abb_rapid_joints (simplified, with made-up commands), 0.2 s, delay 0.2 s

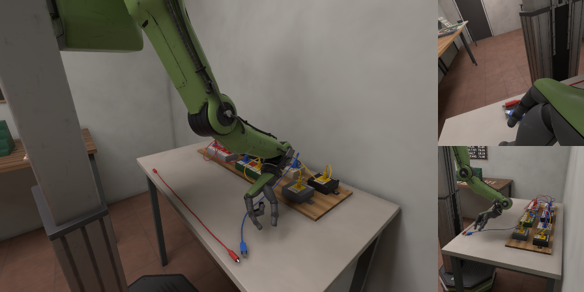R joints 12 15 51 -112 -134, 243 -369 864, -36 -61 -71, -79 61 -12, 13, tips 15 27 124, 15 67 126, 7 43 74, -10 40 66. Torso joints 927. Base. Camera -159 -592 1258, 67 65 -36, 69 -72 -2
MoveAbsJ [11.9,14.6,50.6,-112.1,-134.0], v10, fine, tool0;
g_MoveTo 12.6;
Set_thumb [15.2,27.4,124.1];
Set_index [15.1,66.9,125.6];
Set_middle [6.6,43.0,74.4];
Set_ring [-9.6,40.3,65.7];
Set_torso [926.6];
Set_base [0.0,0.0,0.0];

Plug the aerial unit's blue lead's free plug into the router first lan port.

MoveAbsJ [9.2,11.3,49.6,-111.7,-137.6], v80, fine, tool0;
g_MoveTo 12.8;
Set_thumb [14.9,26.7,124.7];
Set_index [15.0,66.9,125.4];
Set_middle [6.5,43.0,74.5];
Set_ring [-9.7,40.3,65.6];
